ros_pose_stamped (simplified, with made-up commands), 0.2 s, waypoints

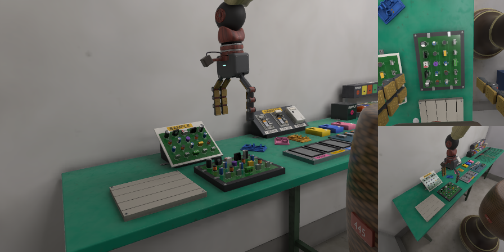R 363 -361 972, 0 0 -100, -48 88 0, 132. Base. Camera 439 401 1111, 8 -98 -20, -100 -6 -7
pose: {position: {x: 0.3632, y: -0.3611, z: 0.9720}, orientation: {x: 0.248, y: -0.969, z: -0.001, w: 0.002}}
gripper: {position: 0.1320}
base: {forward: 0.0000, left: 0.0000, turn_left: 0.000}

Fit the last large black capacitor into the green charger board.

finished: true
